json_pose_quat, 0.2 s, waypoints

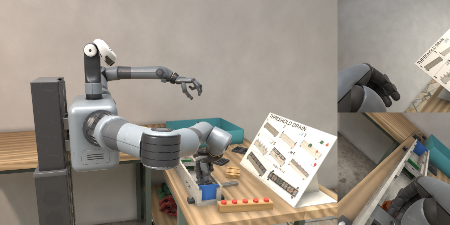R 448 -162 68, 1 -3 -100, 0 100 -3, 17, tips 16 29 123, 25 63 124, 6 62 124, -14 43 56. L 587 336 328, 44 -22 -87, -78 38 -49, 31, tips 17 -23 124, 26 -71 125, 6 -71 124, -13 -40 67. Base. Camera 56 -1111 565, 25 94 -21, 97 -25 0
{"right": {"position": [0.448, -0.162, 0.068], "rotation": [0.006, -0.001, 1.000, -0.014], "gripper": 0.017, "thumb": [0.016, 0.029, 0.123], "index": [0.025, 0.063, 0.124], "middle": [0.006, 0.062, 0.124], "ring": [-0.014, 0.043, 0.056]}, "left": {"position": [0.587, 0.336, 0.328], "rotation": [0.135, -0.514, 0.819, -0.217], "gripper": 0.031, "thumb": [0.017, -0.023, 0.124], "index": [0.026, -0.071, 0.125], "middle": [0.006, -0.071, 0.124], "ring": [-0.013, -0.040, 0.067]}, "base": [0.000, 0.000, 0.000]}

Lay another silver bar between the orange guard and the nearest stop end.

{"right": {"gripper": 0.019, "thumb": [0.016, 0.028, 0.123], "index": [0.025, 0.064, 0.124], "middle": [0.006, 0.063, 0.124], "ring": [-0.013, 0.043, 0.056]}, "left": {"index": [0.026, -0.070, 0.125], "middle": [0.006, -0.070, 0.124], "ring": [-0.013, -0.040, 0.066]}}
